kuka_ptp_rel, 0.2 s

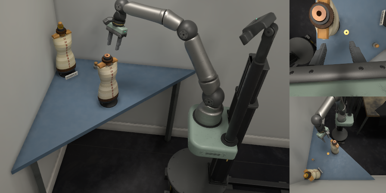R joints 28 27 6 66 13 82 -77, 598 -184 352, 18 21 -96, 80 -60 2, 52. Torso joints 393. Base. Camera 352 1249 1364, 3 -72 -69, -99 -9 6

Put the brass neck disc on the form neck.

PTP_REL {A1 1.82, A2 2.88, A3 0.93, A4 -0.93, A5 -0.77, A6 0.78, A7 -8.25}
GRIP(51.1)
